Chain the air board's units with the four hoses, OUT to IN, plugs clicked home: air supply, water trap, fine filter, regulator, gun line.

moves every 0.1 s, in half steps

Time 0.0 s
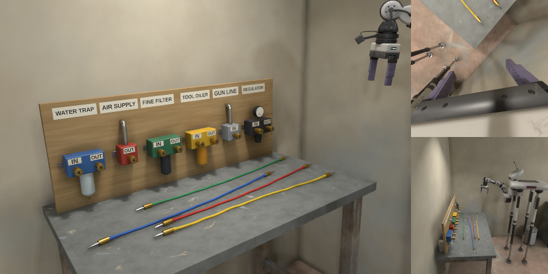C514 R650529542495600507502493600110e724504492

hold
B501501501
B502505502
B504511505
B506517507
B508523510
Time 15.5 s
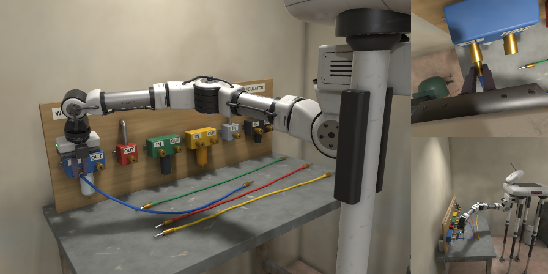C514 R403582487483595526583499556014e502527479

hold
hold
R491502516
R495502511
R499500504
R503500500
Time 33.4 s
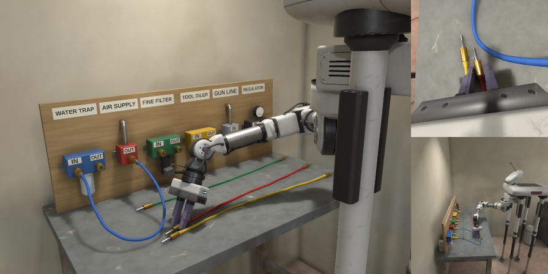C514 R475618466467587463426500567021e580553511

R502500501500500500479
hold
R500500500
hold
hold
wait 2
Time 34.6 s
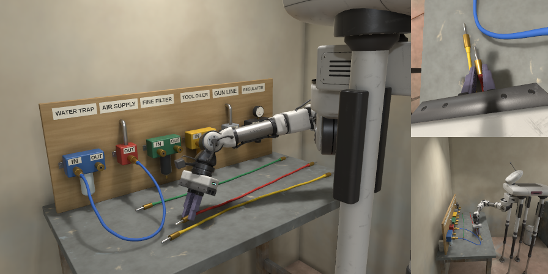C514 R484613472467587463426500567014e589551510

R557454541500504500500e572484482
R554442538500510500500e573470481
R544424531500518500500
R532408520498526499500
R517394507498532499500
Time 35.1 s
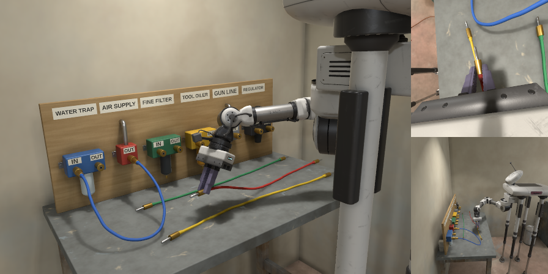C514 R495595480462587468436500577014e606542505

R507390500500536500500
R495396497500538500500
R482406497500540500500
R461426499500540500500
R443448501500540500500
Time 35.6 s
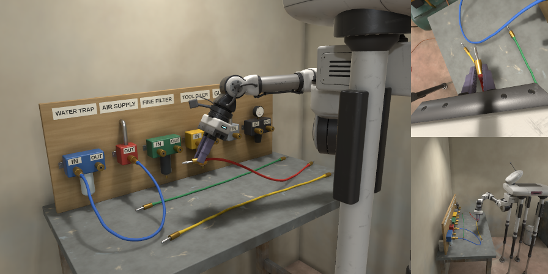C514 R491572479453587483465500594014e608524502

R424470503500540500500
R410484505500540500500
R402494506500540500500e397464520
R399498507500540500500e389488522
R401500505500540500500e386506519
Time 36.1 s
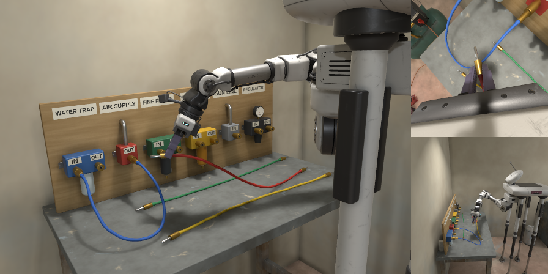C514 R467569480450587499499500600014e586512506

R401500505500540500500e383508513
R403502505502540501500e386498502
R409504507503540500500e391486491
R423510504503540500500e402498489
R436514504500540500500e411518491
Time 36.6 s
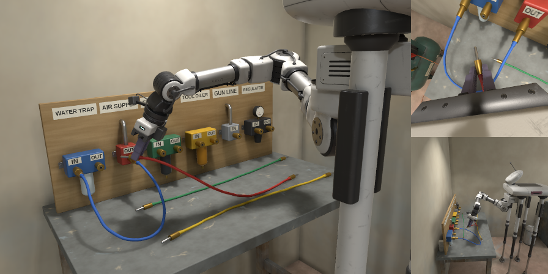C514 R445569481453587517533500595014e558512506

R447520502500540500500e421520490
R456522500500540500500
R461522499500540500500
R466524500501540498500
R467526501501540498500
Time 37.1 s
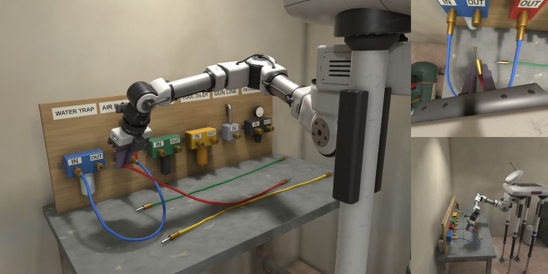C514 R435575481461587531563500578014e540514502

R466528503500540500500
R462530512500538500500
R456528520500532500500
R459522530502522501500
R467516533
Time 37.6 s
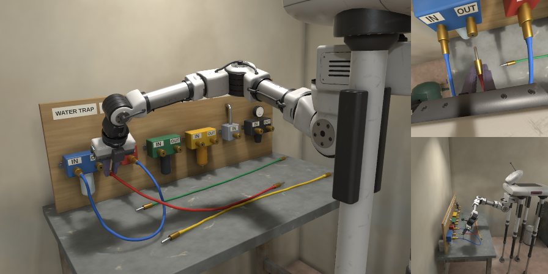C514 R425581486471587541581500558014e525518496

R481508523500504500500
hold
hold
hold
hold
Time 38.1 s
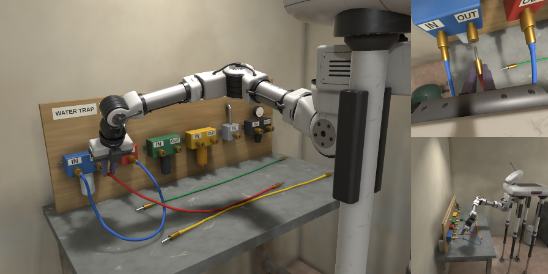C514 R423582488471587541582500558014e523519496

R500500500
R498498503498500499500
R493494507495502497500
R490494510493502495500
R491496509495502497500
R492500511
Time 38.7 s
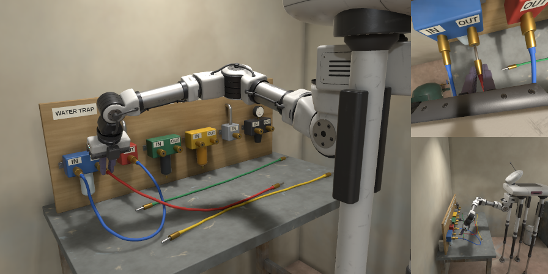C514 R422581490474589538582500557014e522520495

R492500511
R488500516
R487500518
R485500521
R484500523
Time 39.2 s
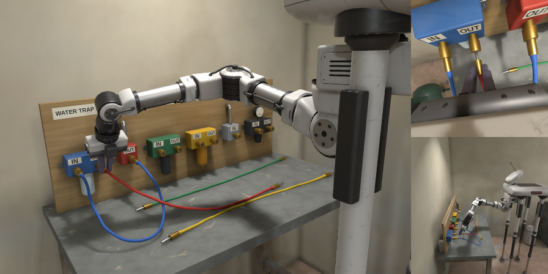C514 R419581493475589537582500557014e521521494

R480500528
R481500526
R481500526
R478500531
R476500534
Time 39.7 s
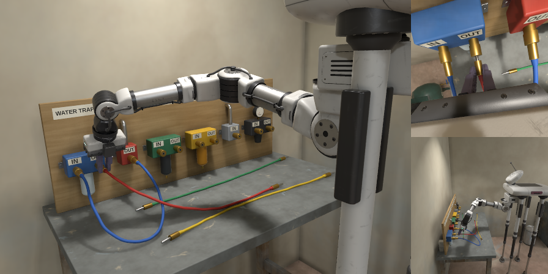C514 R418582495477590536583499556014e519522493

R474500536
R477500533
R480498528
hold
hold
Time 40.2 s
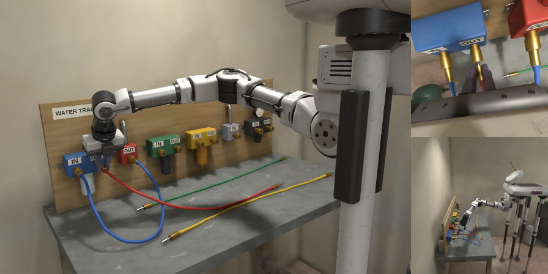C514 R416582497477590536583499556014e518523493

hold
R492496511
R499496502507498507510
R500496500505498506507
hold
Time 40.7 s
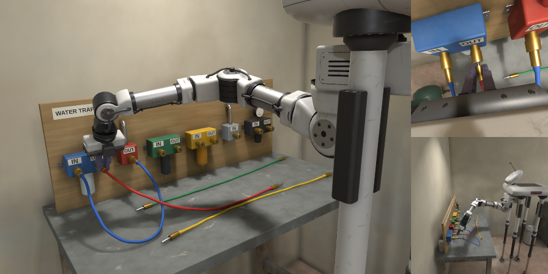C514 R416582497475589537582500557014e519523494

R500494500503500502500
hold
hold
R502502497
R510504485
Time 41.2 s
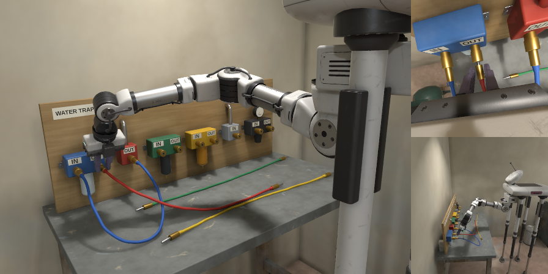C514 R417582497474588538582500557021e519522494

R520508472
R523508467
R520508472
R512504484
R505502493
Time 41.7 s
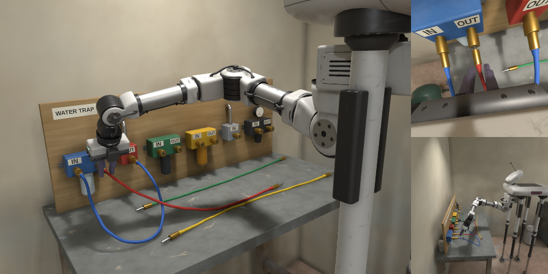C514 R421583491474588539582500557021e521521495

hold
R500500500500500500479
hold
hold
hold
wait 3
